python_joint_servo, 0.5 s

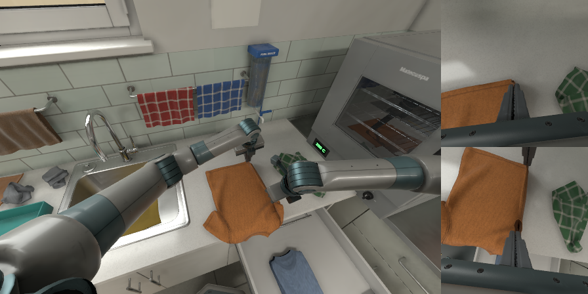R joints 78 41 -104 132 50 -80 67, 497 -153 1023, 31 5 -95, 48 -87 12, 2. L joints 56 3 -62 71 38 -86 78, 722 -48 969, 28 -8 -96, 37 -91 19, 2. Torso joints 902. Base. Head 8 45. Camera 138 9 1629, 70 10 -71, 14 -99 0
right.servo_j([1.359, 0.711, -1.809, 2.307, 0.867, -1.395, 1.176])
right.gripper.move(0.002)
left.servo_j([0.973, 0.060, -1.082, 1.238, 0.666, -1.492, 1.362])
left.gripper.move(0.002)
torso.move(0.902)
base.move(0.000, 0.000, 0.000)
head.move(0.139, 0.784)

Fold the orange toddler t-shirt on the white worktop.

right.servo_j([1.305, 0.523, -1.813, 2.327, 0.786, -1.574, 1.447])
right.gripper.move(0.000)
left.servo_j([0.924, 0.145, -1.049, 1.365, 0.677, -1.471, 1.375])
left.gripper.move(0.000)
torso.move(0.900)
